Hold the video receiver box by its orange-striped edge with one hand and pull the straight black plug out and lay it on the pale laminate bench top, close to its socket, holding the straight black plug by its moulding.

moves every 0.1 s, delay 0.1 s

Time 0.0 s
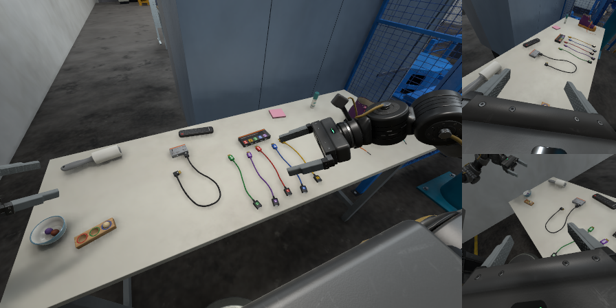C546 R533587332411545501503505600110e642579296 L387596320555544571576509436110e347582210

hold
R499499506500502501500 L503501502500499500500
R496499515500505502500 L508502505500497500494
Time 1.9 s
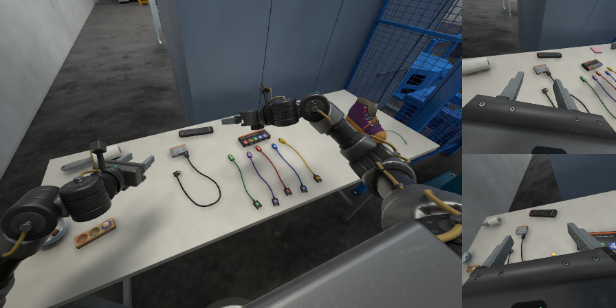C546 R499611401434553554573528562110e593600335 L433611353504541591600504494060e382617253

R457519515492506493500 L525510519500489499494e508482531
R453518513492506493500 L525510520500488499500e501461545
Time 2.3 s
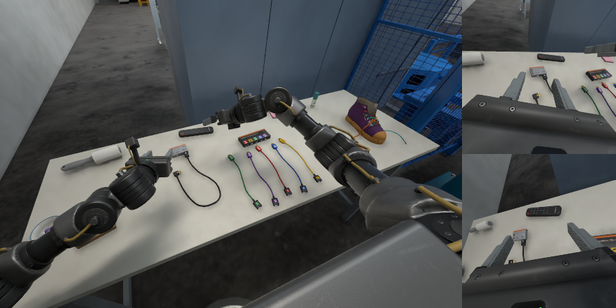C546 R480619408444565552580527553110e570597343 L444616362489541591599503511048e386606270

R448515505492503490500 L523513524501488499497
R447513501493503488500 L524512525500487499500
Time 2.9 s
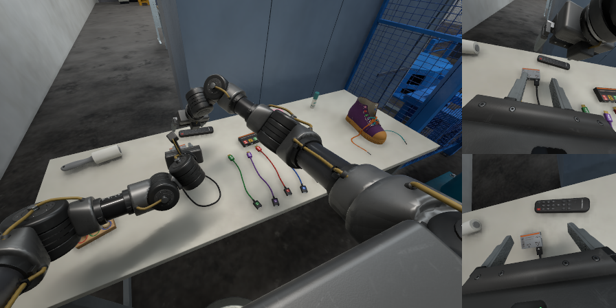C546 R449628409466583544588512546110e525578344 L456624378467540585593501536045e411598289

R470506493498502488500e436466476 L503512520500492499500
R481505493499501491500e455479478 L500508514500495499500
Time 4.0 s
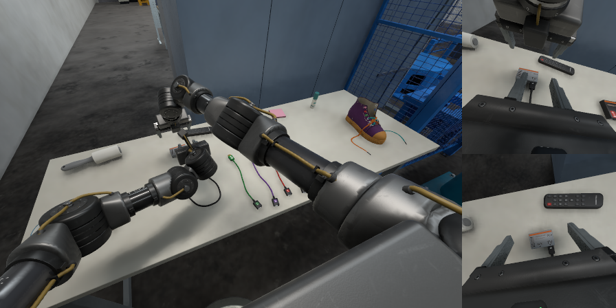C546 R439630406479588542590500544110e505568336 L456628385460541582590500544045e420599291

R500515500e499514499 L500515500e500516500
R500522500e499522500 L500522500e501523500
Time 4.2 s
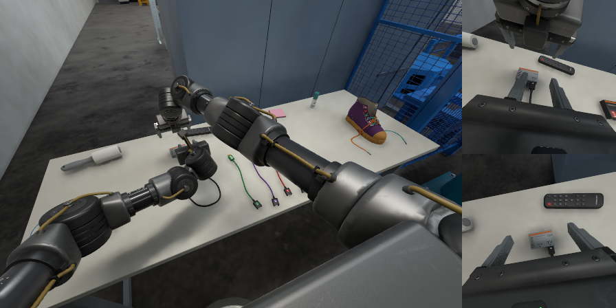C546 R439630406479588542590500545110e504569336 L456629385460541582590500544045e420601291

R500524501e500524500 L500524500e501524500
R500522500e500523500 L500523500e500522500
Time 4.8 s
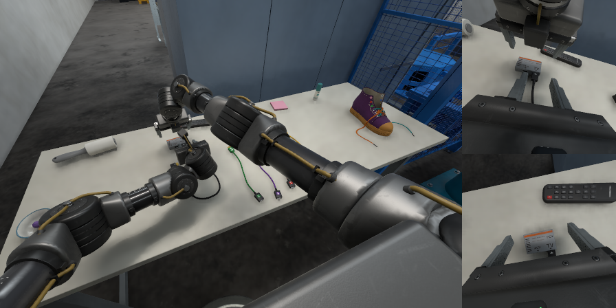C546 R440630406479588542590500544110e504567335 L456628385460541582590500544045e420599291

hold
hold
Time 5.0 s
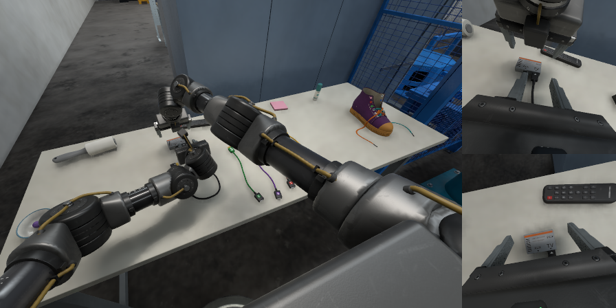C546 R439630406479588542590500544110e504567336 L456628385460541582590500544045e420599291

hold
R498508500e498505498
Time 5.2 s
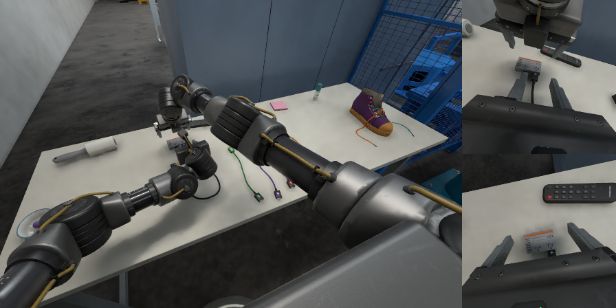C546 R439630406479588542590500544110e504567336 L456628385460541582590500544045e420599291

R496517500500501499490e496512496
R496524499e495515494
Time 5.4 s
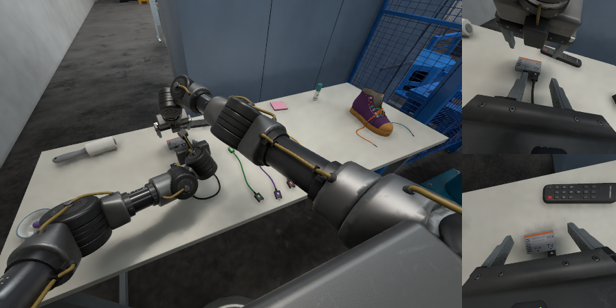C546 R439632406479588542590500544110e503569335 L456628385460541582590500544045e420599291

R497524500500500499487e495514493
R497519500e497512495
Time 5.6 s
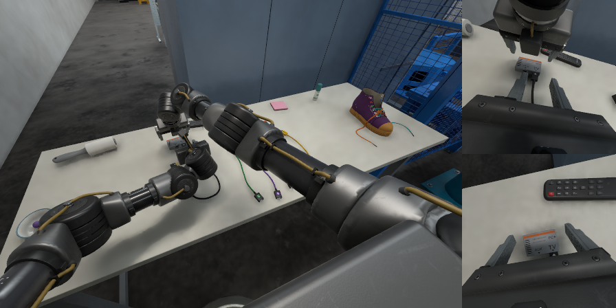C546 R438637406480589542590500544094e502572333 L457628385460541582590500544045e420599291

R499513500e500510497
R500506500e501506499
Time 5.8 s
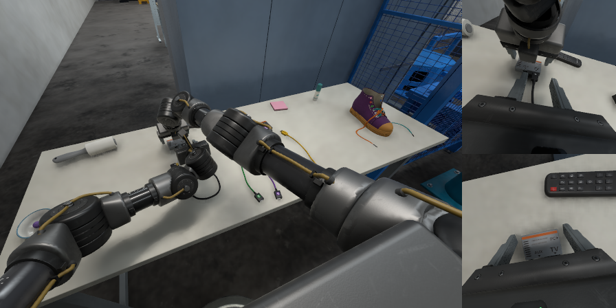C546 R438641406480589542590499544093e502574332 L457628385460541582590500544045e420599291

R500502500
hold
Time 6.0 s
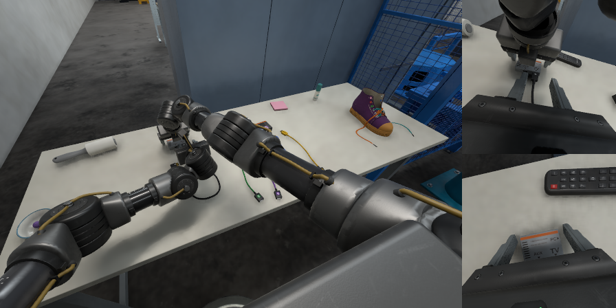C546 R438642406480589542590499544093e502575332 L456628385460541582590500544045e420599291

R500500500500500500460
R500499500500500500460
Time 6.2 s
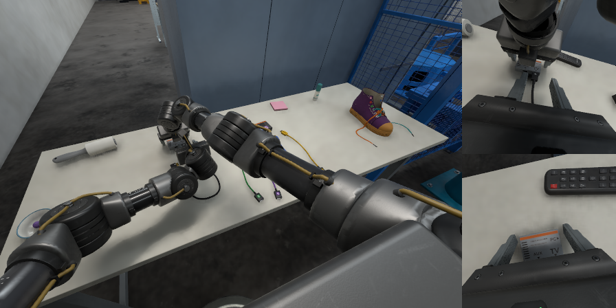C546 R438642406480589542590499544093e502575332 L456629385460541582590500544045e420599291

R500499500500500500460
hold
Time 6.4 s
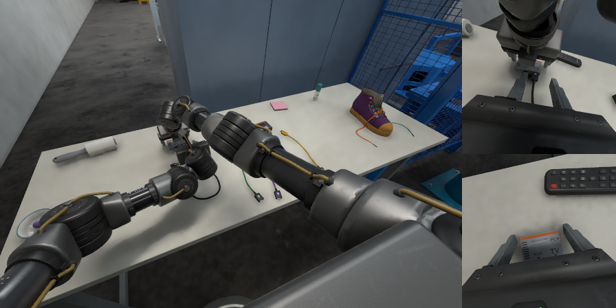C546 R438642406480589542590499544092e502575332 L457629385460541582590500544045e420599291

R500500500500500500460
R500500500500500500490
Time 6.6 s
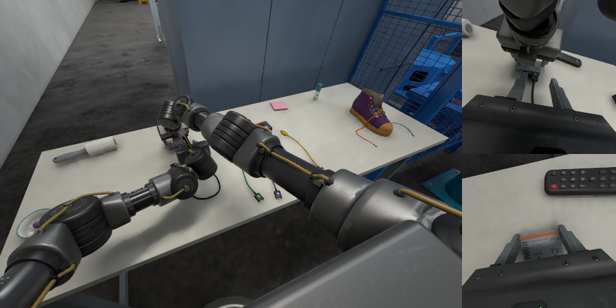C546 R438642406480589542590499544075e502575332 L456629385460541582590500544045e420599291

R500500500500500500490
R500500500500500500490
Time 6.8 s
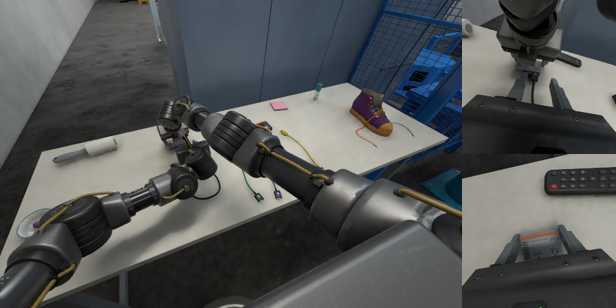C546 R438642406480589542590499544074e502575332 L456628385460541582590500544045e420599291

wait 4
R500497500
R500493500e506506503
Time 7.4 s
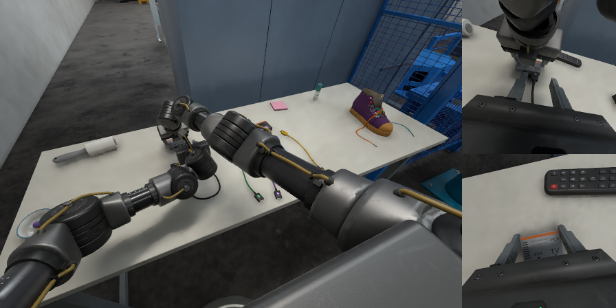C546 R438642406480589542590499544074e502575332 L456629385460541582590500544045e420599291

R500487500e510508505
R501486500e509504505
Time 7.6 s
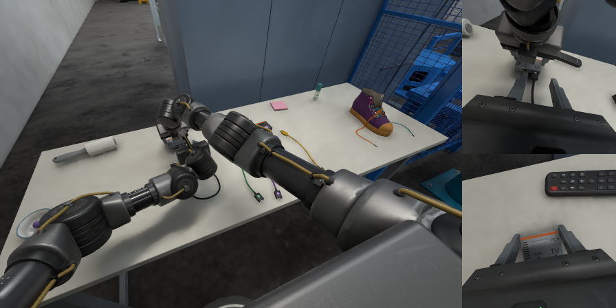C546 R438640406480589542590499544074e502575332 L457628385460541582590500544045e420599291

R500487500e504498503
R500492499500500500500e502497502
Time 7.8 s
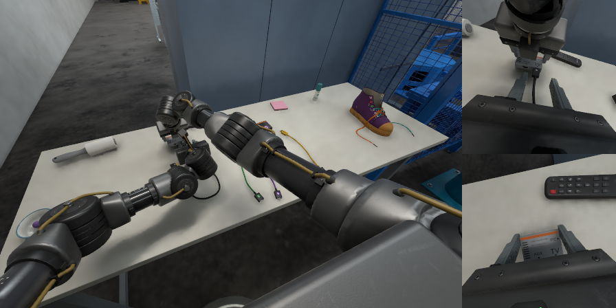C546 R438637406480588542590499544074e504576333 L456628385460541582590500544045e420599291

hold
R500498500
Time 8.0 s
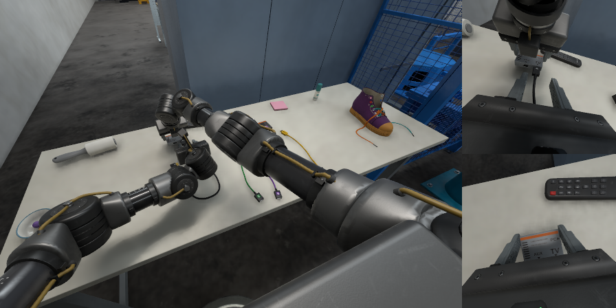C546 R438636406480588542590499544074e505576334 L456628385460541582590500544045e420599291

hold
hold
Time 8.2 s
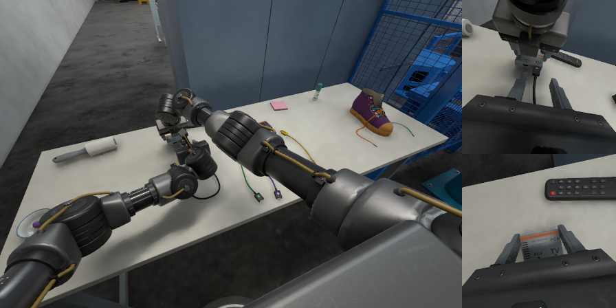C546 R438636406480588542590499544074e505576334 L456628385460541582590500544045e420599291

hold
L496502504
L492504510500500500497
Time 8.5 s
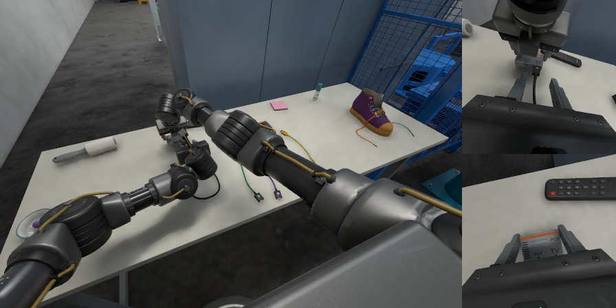C546 R438636406480588542590499544074e504575334 L456628385460541582590500544045e420599291

L489507515
L488508518500501500500
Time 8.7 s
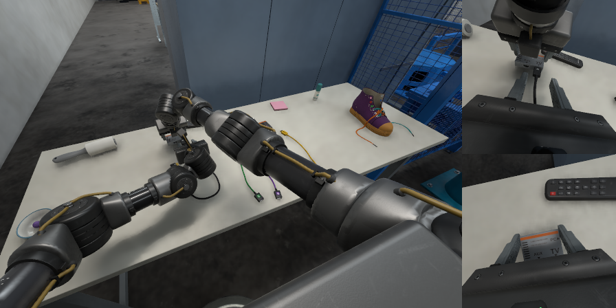C546 R438635406480588542590499544074e504576334 L454630388460541582590500544045e421600290

L489509517500501501496
L491508515500501500496
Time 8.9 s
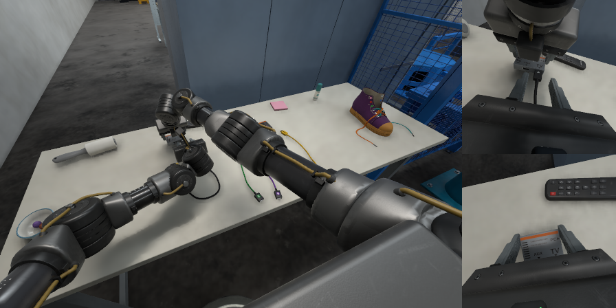C546 R438635406480588542590499544074e504575334 L452632392460541582590500544040e422601290

L494506511
L496504507501500500500
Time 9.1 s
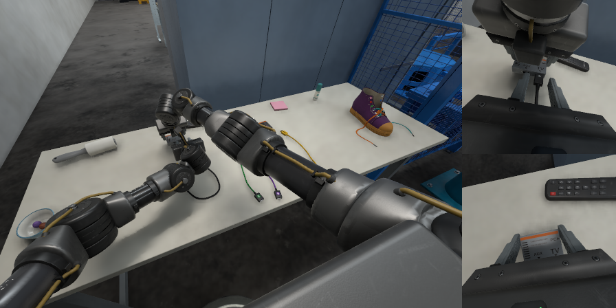C546 R438635406480588542590499544074e504575334 L450633395460541582590500543038e424601290

L498502503
L500501501
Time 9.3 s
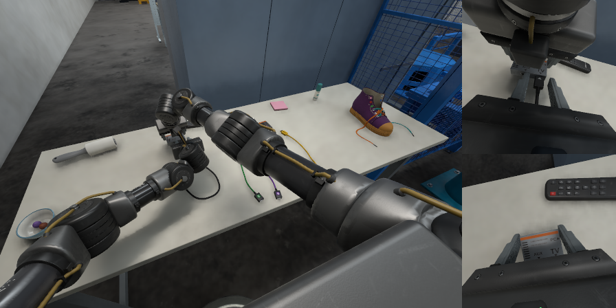C546 R438635406480588542590499544074e504575334 L449634396460540582590500544038e424601291

hold
L500500499500500500462
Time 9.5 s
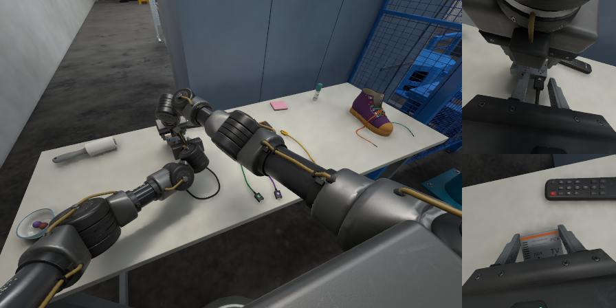C546 R438635406480588542590499544074e504575334 L449634396460540582590500544038e424601291

hold
hold
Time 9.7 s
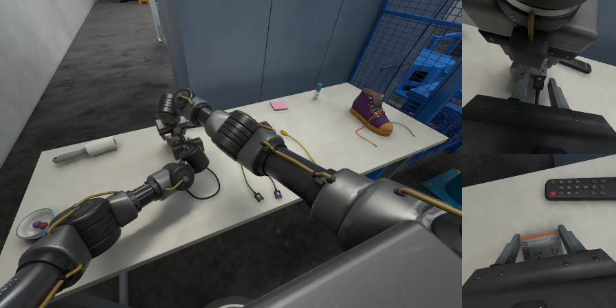C546 R438635406480588542590499544074e504575334 L449634396460540582590500544031e424601290

hold
hold
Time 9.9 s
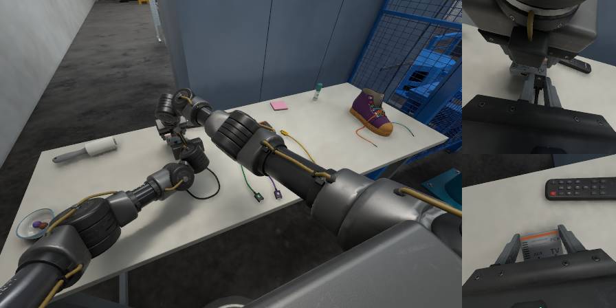C546 R438635406480588542590500544074e504575334 L449634396460540583590500543019e424601290

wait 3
L501499498499501500500
L502499495498502499500
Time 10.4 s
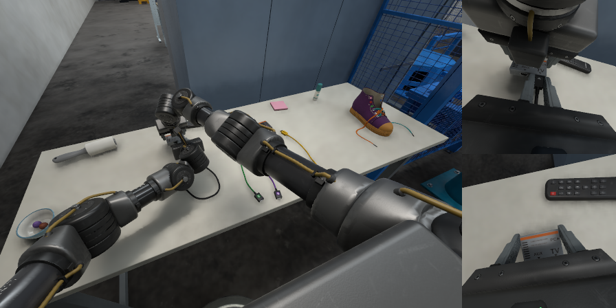C546 R438635406480588542590500544074e504575334 L449634396460540583590500543018e424601290

L503499492498502499500
L505500489498502499500
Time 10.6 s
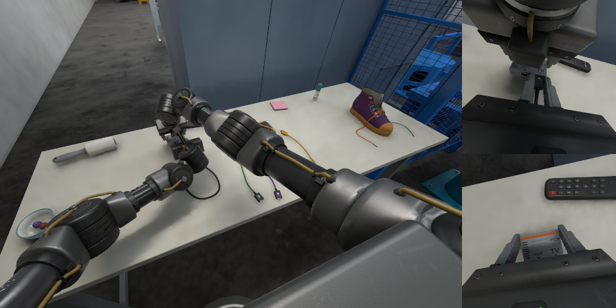C546 R438636406480589542590500544074e504575334 L449634395462541583591500542018e423602290

L507500487498503499500
L508499485498504499500
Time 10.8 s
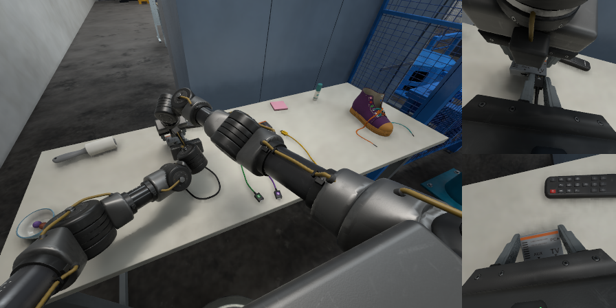C546 R438636405481589541590499543074e504575334 L450634394464543583592500540018e420603289

L507499487
L505500490
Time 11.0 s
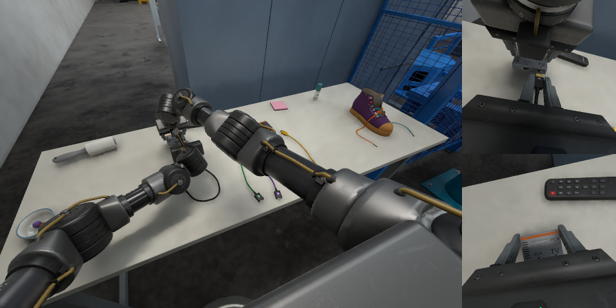C546 R438636406480589542590499544074e504575334 L451634391466544583592500538018e419603288

R500500499 L503501494
L502500497
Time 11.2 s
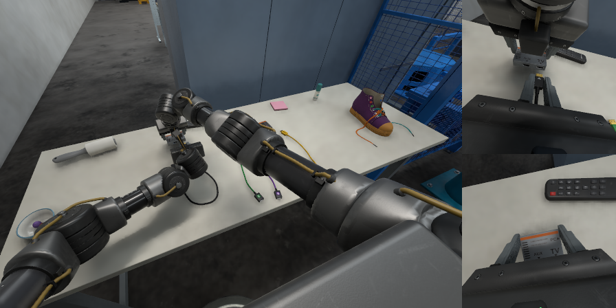C546 R438635406480588542590499544074e505575334 L452634389466544583593500537018e418603288

hold
hold
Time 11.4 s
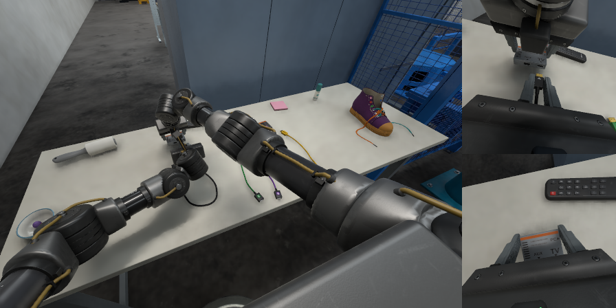C546 R438636406480588542590499544074e505576334 L453634388466544583593500538018e417603288

hold
hold
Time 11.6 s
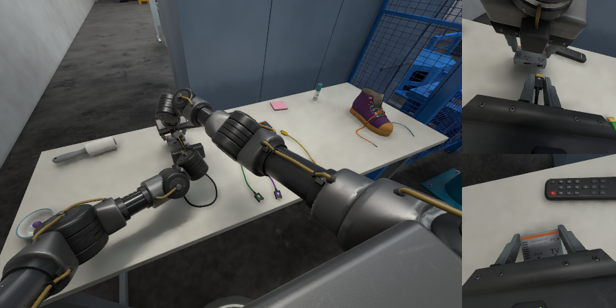C546 R438636406480588542590499544074e505576334 L453634388466544583593500538018e417603288

hold
L500499500
hold
L500499500
hold
L501499500
hold
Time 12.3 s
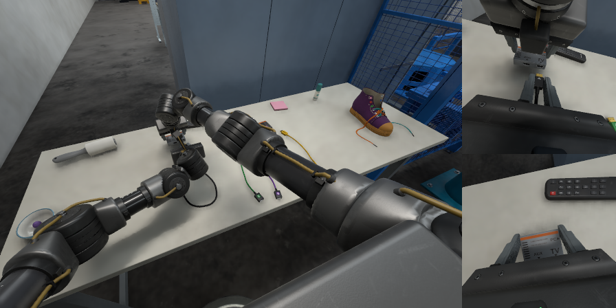C546 R438636406480588542590499544074e505576334 L453634388466544583593500538018e417603288

R500502500 L501502499498499500500
R500506500 L502507496496498499500
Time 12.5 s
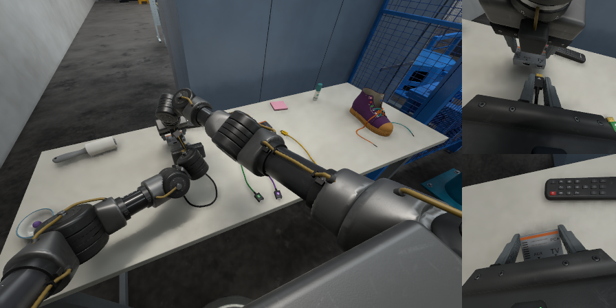C546 R438636406480588542590499544074e504576334 L453634388466545583593500538018e418603288

R500510500 L503512495495496498500
R500513500 L502515496494495497500
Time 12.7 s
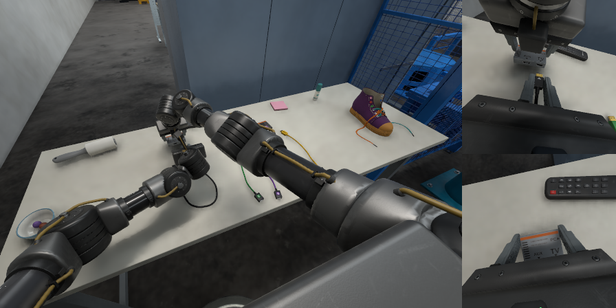C546 R438638406480589542590500544074e504576333 L454637387465548580592500540018e420605287

R500512499 L501514497494496497500
R500508499 L500511498495497498500
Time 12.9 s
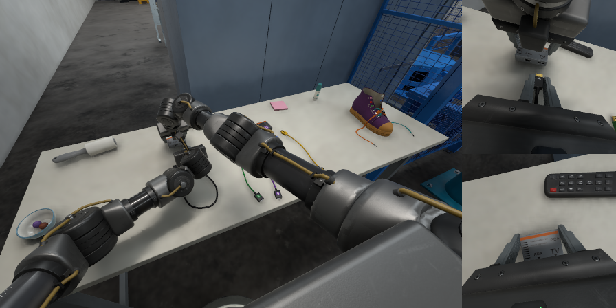C546 R438641406480589542590500544074e503577333 L454640387463552577590500543018e423606287

R500504500 L500506499
L500502499
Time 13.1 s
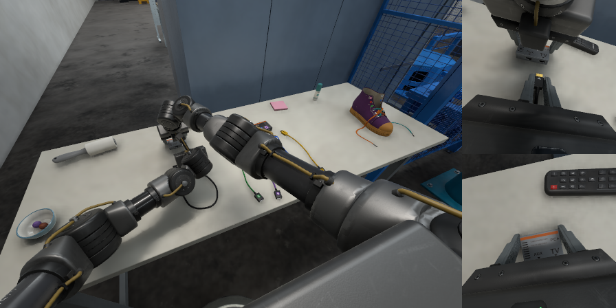C546 R438642406480589542590499544074e503577332 L454641387463554575590500544018e424607287

hold
L500500500
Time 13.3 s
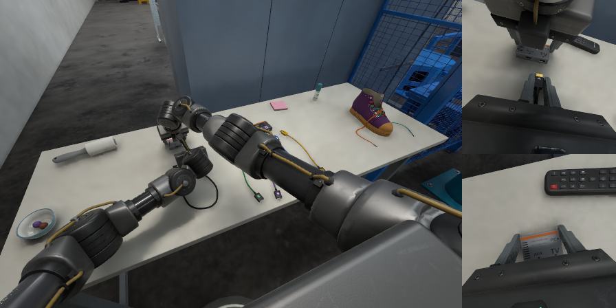C546 R438642406480588542590499544074e503577332 L454641387463554575590500544018e424607287

hold
R500500500500500500518 L501500500500500500520
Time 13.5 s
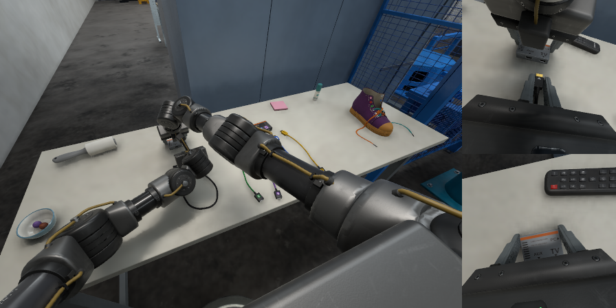C546 R438642406480589542590499544074e503577332 L454641387463554575590500544018e424607287

hold
hold
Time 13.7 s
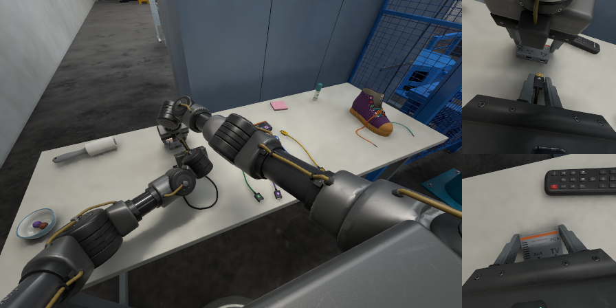C546 R438642406480589542590499544084e503577332 L454641387463554575590500544028e424607287

hold
R500499500500500500507 L500498500500500500504
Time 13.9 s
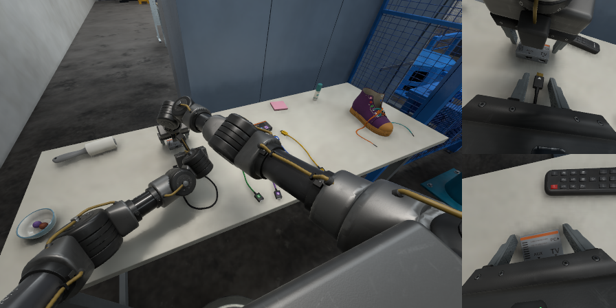C546 R438642406480589542590499544092e503576332 L454642387463554575590500544038e424607287

R500495499 L500493498
R501488499500500500510 L501485496500500500508
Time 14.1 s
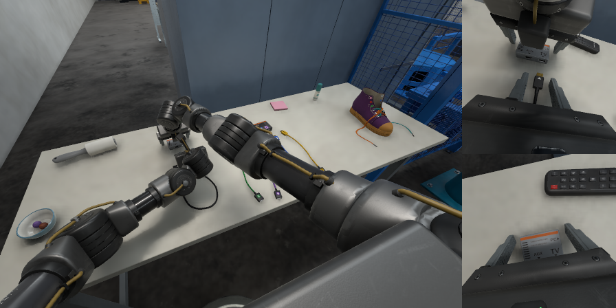C546 R438642406480589542590499544099e503576332 L454641387463554575590500544042e424607287

R502479498 L504476491
R502472496 L507470487500500500513
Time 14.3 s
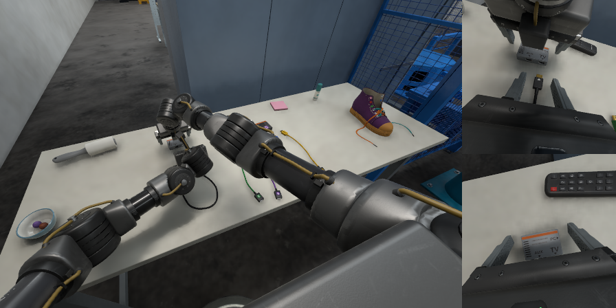C546 R438639406480589542590499544109e504576333 L454637385463554575590500544050e423606287

R502469495 L509468483
R503468494 L510468480500500500513
